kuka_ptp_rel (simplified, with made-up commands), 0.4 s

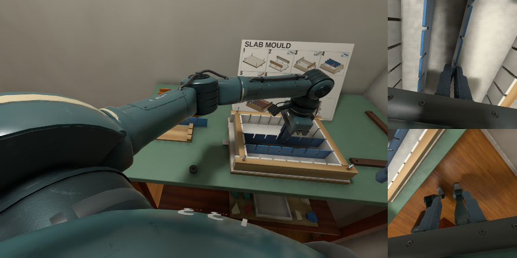R joints 100 40 -86 106 -80 98 -112, 428 -146 210, 0 0 -100, 0 -100 0, 41. L joints 76 8 -77 55 72 -91 -11, 578 55 54, 0 0 -100, 83 56 0, 8. Torso joints 415. Base. Head 40 46. Camera 91 52 484, 53 45 -72, 64 -77 0

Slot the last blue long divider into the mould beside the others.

R: PTP_REL {A1 0.01, A2 0.00, A3 0.01, A4 0.06, A5 0.00, A6 0.00, A7 0.06}
L: PTP_REL {A1 0.63, A2 0.93, A3 0.51, A4 1.59, A5 0.35, A6 -1.16, A7 0.50}
L: GRIP(16.8)
